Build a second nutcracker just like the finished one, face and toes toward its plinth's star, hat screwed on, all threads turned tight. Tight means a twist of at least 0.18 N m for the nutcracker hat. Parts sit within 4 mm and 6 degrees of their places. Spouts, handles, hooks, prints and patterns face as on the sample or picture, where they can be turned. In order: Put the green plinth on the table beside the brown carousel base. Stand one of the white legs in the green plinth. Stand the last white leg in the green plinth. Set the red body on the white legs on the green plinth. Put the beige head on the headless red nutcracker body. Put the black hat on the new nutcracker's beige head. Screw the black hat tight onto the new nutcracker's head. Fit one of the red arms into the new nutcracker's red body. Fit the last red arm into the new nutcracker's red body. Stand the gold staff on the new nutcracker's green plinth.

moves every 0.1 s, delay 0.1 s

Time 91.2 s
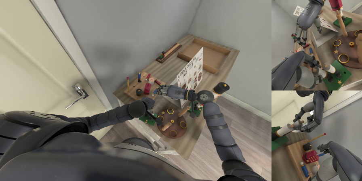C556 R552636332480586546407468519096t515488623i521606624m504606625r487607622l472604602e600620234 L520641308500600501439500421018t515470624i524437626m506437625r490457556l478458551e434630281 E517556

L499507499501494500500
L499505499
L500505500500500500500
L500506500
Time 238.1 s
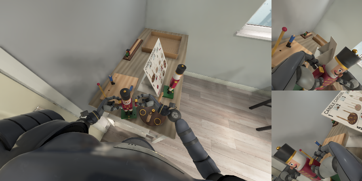C556 R503628317401510495495502600014t515532624i524561625m506562625r490542556l478542551e583630222 L475629314595525519519499402031t515476625i524431625m507430625r490459566l479461560e414608205 E517556

R495500500 Lt500497500i500502500m500503500l501500500
R496500499 Lt501493498i499503499m500502499r500500499l500500499
Lr500500498l500499498
Lt501493498i499504499m500502499r500500497
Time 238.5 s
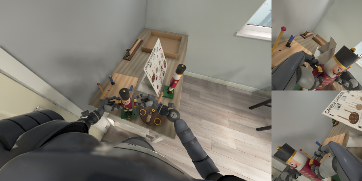C556 R502628317401511495495502600014t515532624i524561625m506562625r490542556l478542551e582630222 L476629314595525519519499402025t515473624i524432625m507434625r490459565l479461559e414608205 E517556

Ll501499498
Lt501494499r500500498
R498500499500500500500t504524491i497487496r500501499 L503500501
R497500498501501500500 L506500501
L508500500500501500500
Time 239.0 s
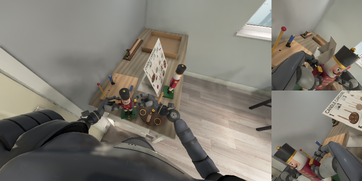C556 R502628317401511495495502600014t515532624i524561625m506562625r490542556l478542551e582630222 L476629315595525519520499402025t515472624i523432625m507434624r490459563l479460557e414608206 E517556

R496500497500500499500 L509500500
R495500497500500499500 L508500500501501500500
hold
L505501500500501500500
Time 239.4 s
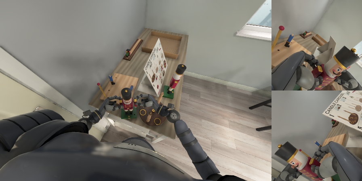C556 R502628317401512497497501600014t515533624i523562626m506561625r490543556l478542551e583630221 L478629315595526518519500402025t515472624i523432625m507433624r490459562l479460557e414609206 E517556

hold
hold
R494500498501500500500
R493499498502500500500t504528489i498484494m500488495 Lt500495499
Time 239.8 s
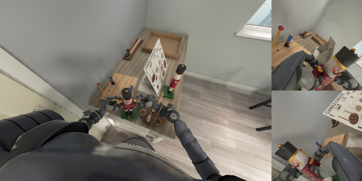C556 R502628317401512497497501600014t515533624i523562626m506561625r490543556l478542551e582630221 L478629315595526518518500402025t515472624i523432625m507433624r490459562l479460557e414609206 E517556

R491499498503499500500t504529488m500487494
R491499497503500500500
R492499496502504501500
R494500494500507502500
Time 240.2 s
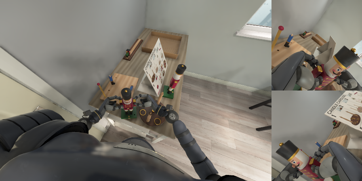C556 R500628317401513498498497600014t515533624i523561626m507562625r490543556l478542551e581630221 L478629315595526518519500402025t514473624i523432625m506433624r490459562l479460557e414609206 E517556

R494501496499503505500
R494501500500496506500e498501506
R494500502501491500500e509498519
R494498502501491493500e515495523
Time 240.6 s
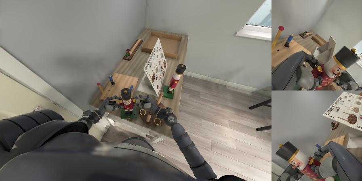C556 R500628317400507502502497600013t514533624i523561626m507562625r490543556l478542551e579631219 L478629315595526518519500402025t514472624i523432625m506433624r490459562l479460557e414609207 E517556

R494497499500499491500e511496509
R494497495500506493500e503499494
R494498494500505500500e500500493
R494501496500501506500e502500499
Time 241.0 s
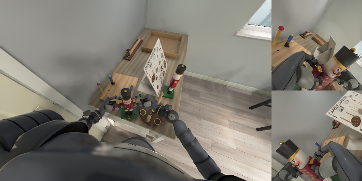C556 R500628317401517499498496600014t515533624i523561626m507562625r490543556l478542551e585629222 L478629315595526518519500402025t514473624i523432625m506433624r490459562l479460557e414609206 E517556

R495502499500499505500
hold
hold
R494500498
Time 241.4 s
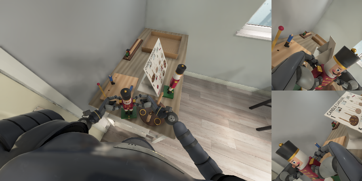C556 R500628316401513502501496600014t514533624i523561626m507562625r490543556l478542551e586629222 L478629315595526518519500402025t514472624i523432625m507433624r490459562l479460557e414609206 E517556

R494500498499499501500 Lt502495499i500505499m499503499
R495500499495500500500
R494500499491500500500
R494500498489499500500t506528488
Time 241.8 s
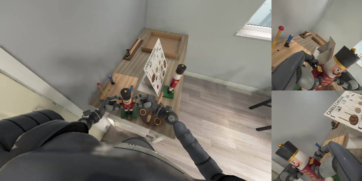C556 R500628316401513501501499600014t514533624i523561626m507562625r490543556l478542551e586629222 L478629315595526518519500402025t514472623i523432625m506433624r490459562l479460557e414609206 E517556

R495500498490499500500 L505501499500501500500
R497500498496499500500 L500501500500502500500
R499500498501499500500 L496500501500503500500
R500500499502500500500t508528489 L497500501
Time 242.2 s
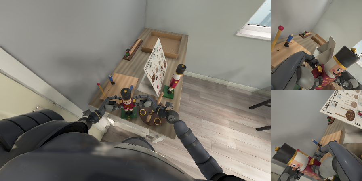C556 R500628316401513499501510599014t513533624i524561625m507563625r490543556l478542551e587628223 L478629315595526517517500402025t514472623i524432625m506434624r490459562l479460557e413609207 E517556

Lt501495500m500501501
Li500501500m501501500
hold
Rt505522492i498488496m499489496 L500500500t500498500
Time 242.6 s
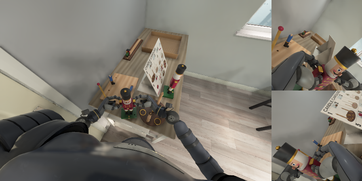C556 R500628316401513500501508600014t514533624i524561626m507562625r490543556l478542551e587628222 L477629315595526515516500401020t515470624i523435625m506435624r490459562l479460557e412609208 E517556

Rt502508498i499496499m500496499 Lt500499500m499501500
Rt500499500i500501500m500501500 Lt500501500i500499500m499499500
Rt500498500i500502500m500502500 Lt500502500i500498500m499497500
Rt500497500i500503500m500503500 Lt500503500i500497500
Rt500496500i500504500m500504500 Li500498500
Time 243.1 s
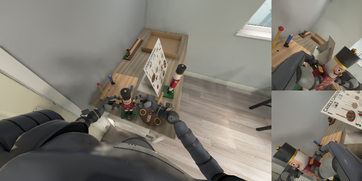C556 R500628316401513500501509600018t514531625i524563626m507564626r490543556l478542551e587628222 L477629315595526515516500401022t515471624i523434625m506434624r490459562l479460557e412609208 E517556

Rt501495500i500504500m500504500r500498504l500498504 Li500501500
Rt501497500m499501500r500499503l500499503 Lt500502500i500499500m501499500r500500502l500500501
Ri500501500r500498507l501498506 Lt500502500m501499501l500500502
Rr500499504l501500503 Lt500502500i500498501m501499501r500500502
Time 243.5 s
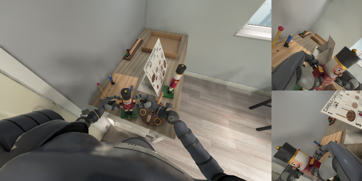C556 R500628316401513500501509600027t515526624i524568626m507568626r490541559l478540554e587628222 L477629315595526515516500401027t515474624i523432625m506431624r490459563l479460557e412609208 E517556

R501500500l500500503 L498499500m500499501r500500502
R505499501r500500502l500500502 L488497500500500501500t500501500i500499500l500501501
R510499502r500500502 L477497501501501503500t501500500i500501500m500501500l500501501
R516498502499500500500r500500502 L474502505504502508500t501494499i500503499m500504499
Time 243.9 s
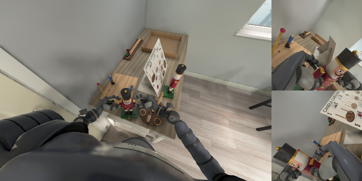C556 R501628316401513500501509600026t515526624i524568626m506567626r490540563l478540557e587628222 L474628315595526515516500401030t515475624i524431625m506430626r490459565l479460559e411608207 E517556

R520497502497501500500t500497500i500503500m500504500r500500502l501500501 L477509509506503514500t500499500i500501500m500502500
R519496501494502500500t500493500i500507500m500507500 L482512512507504516500t501492498i500504499m500504498r500500499l500500499
R516498500491502499500 L485512512506504517500t500502501i500500501m500499501r500500501l501500500
R514499499490502499500l500499501 L487511511506503518500m500499501
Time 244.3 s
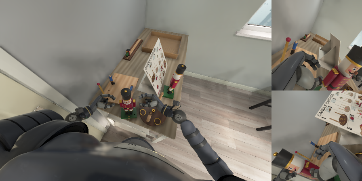C556 R509626317401513501502513599033t515523625i524571626m506571626r490540565l479540559e592626221 L464632318590541514511510401024t515472623i524433625m506433625r490460566l479461559e405606211 E517556

R513500499490503499500 L488511510507503518500m500498501r500500501l500500501
R512501498490503500500 L490510509507503517500
R512501499490502500500 L492509509506503517500
R512502499490502499500 L494509508506502518500
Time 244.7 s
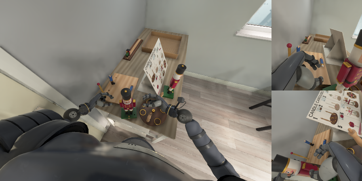C556 R515626316401514503507530595040t515519624i524575626m506574626r490540566l479539560e596624220 L458638324575564515500523403027t515474625i524433626m506432625r490460566l479461560e399606216 E517556

R512502499490502499500 L495509508506502518500
R512503498490502499500 L495508508506502517500
R512503498490502499500 L496507507506502517500
R512503498490502500500 L497506507506502518500
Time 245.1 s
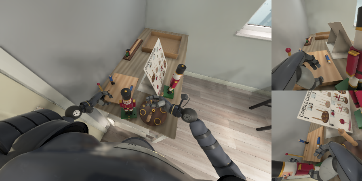C556 R520628316401516503510543590040t515519624i524575626m506574626r490540566l479539560e598622219 L455642327559579519491530405027t515474625i524433626m506432625r490460566l478461560e400608219 E517556

R512504498490502500500 L497507507506502518500
R513505498490501499500 L498507507506502518500
R513506498490501499500 L499506506506502518500
R514508497490501499500 L499505506506502518500
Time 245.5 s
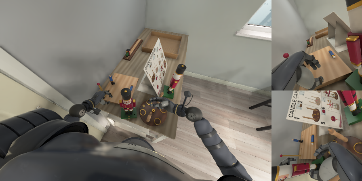C556 R525629315401517504513556582040t515519624i524575626m506574626r490540566l479539560e601620219 L453645330536590525480534408027t515474625i524433626m506432625r490460566l478461560e405613220 E517556

R514510496490500499500 L499506506505501518500
R516513495492498498500 L499506506505501518500
R517517495495496498500 L500506506505501518500
R513517495500494498500 L500506505505501518500
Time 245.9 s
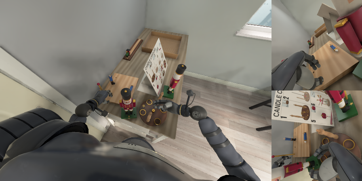C556 R532635313402519500513567573040t515519624i524575626m506574626r490540566l479539560e605618219 L452648334509594534467534412027t515474625i524433626m506432625r490460566l478461560e412618221 E517556

R508516494504493498500 L500505505505502518500e514507502
R504513495506493498500 L499505505504502518500e507505504
R502511496508494498500 L499506505504501518500e503504506
R501509497509494498500 L499506505505501519500e502503506
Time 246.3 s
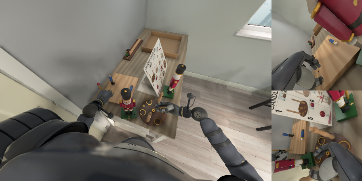C556 R536641310403523491508562578040t515519624i524575626m506574626r490540566l479539560e607616218 L450651336484590540456530415027t515474625i524433626m506432625r490460566l478461560e418621222 E517556

R500508498509494498500 L499505505504502519500e500503507
R499507498508495498500 L499505505504502518500e500503507
R499506498508495498500 L498505505504501518500e504504505
R499505497509495499500 L497506504504501518500e501503507
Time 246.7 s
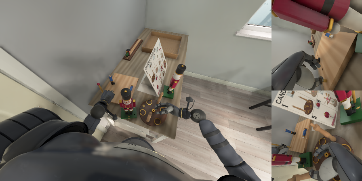C556 R536645309405527487503552586040t515519624i524575626m506574626r490540566l479539560e606617217 L449653339461580546447522418027t515474625i524433626m506432625r490460566l478461560e418623225 E517556

R499505497509496499500 L497505504504501518500e500503507
R499505498508496498500 L496505505504502519500
R499504499507497498500 L496506505503502519500
R499503499505497499500 L496506504503501518500e503503505
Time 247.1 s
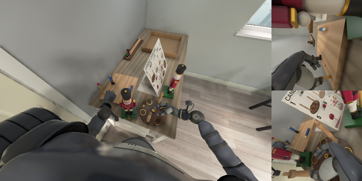C556 R536647308406531484498540592040t515519624i524575626m506574626r490540566l479539560e605618216 L447655341442563552440510421027t515474625i524433626m506432625r490460566l478461560e420624228 E517556

R500502499504498500500 L495505504503501516500e500502506
R500501499503499500500 L491506506502501511500
L490507507501501507500
R499500500 L494504505
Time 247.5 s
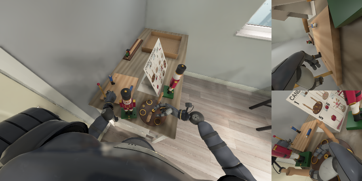C556 R535648308407532483496535594040t515519624i524575626m506574626r490540566l479539560e604618216 L444657343431548555438501422027t515474625i524433626m506432625r490460566l478461560e421626230 E517556

hold
L500500500
hold
L499500500
L494503504
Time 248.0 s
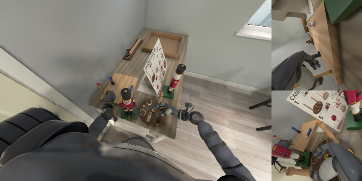C556 R535648308407532484496535594040t515519624i524575626m506574626r490540566l479539560e604618216 L443657344431547555438500422027t515474625i524433626m506432625r490460566l478461560e420626231 E517556

L490507508
L489508510
L490506508t500495500i500506500m500505500
L492505506t500494500i500507500
